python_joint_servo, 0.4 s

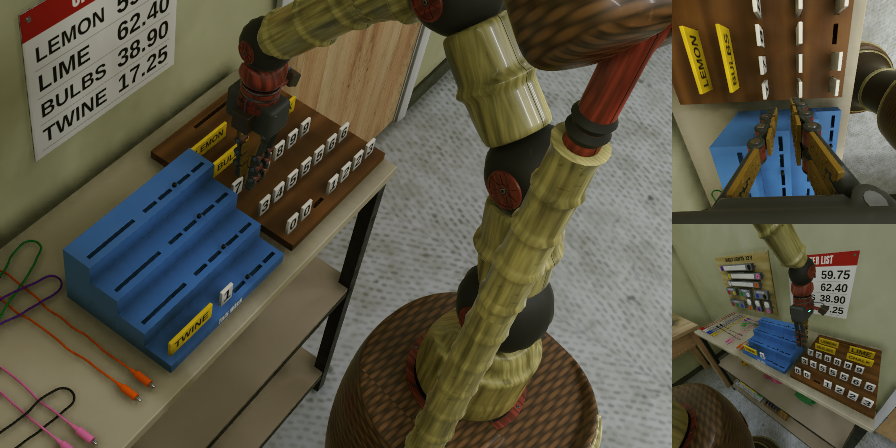R joints 1 11 29 100 1 39 -104, 547 -4 119, 0 1 -100, -98 -22 0, 18. Torso joints 262. Camera -227 766 1302, 39 -52 -76, -66 -73 17
arm.servo_j([0.013, 0.197, 0.514, 1.749, 0.012, 0.681, -1.814])
arm.gripper.move(0.018)
torso.move(0.262)

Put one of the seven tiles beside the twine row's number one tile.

arm.servo_j([0.038, 0.309, 0.522, 1.654, 0.012, 0.648, -1.839])
